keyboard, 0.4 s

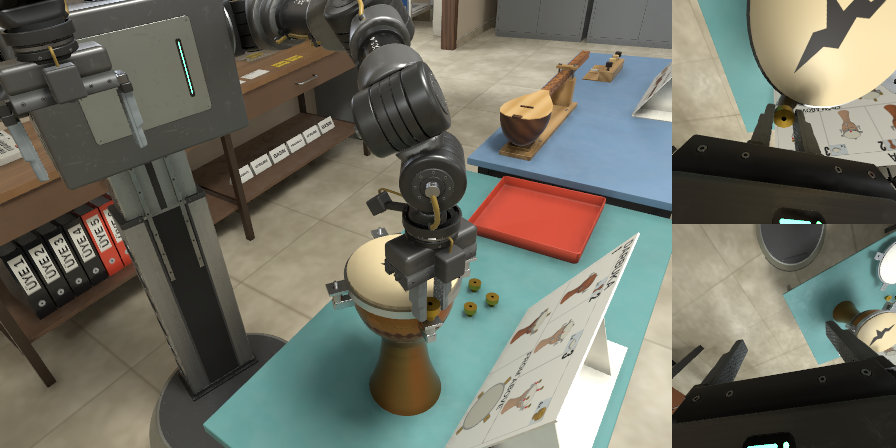R -330 235 540, 0 100 0, 80 0 60, 110. L 83 470 469, 0 100 0, 86 0 51, 26. Base. Camera 780, -6 57 82, 100 10 0

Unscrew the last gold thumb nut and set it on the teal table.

L> d1 q14 z15
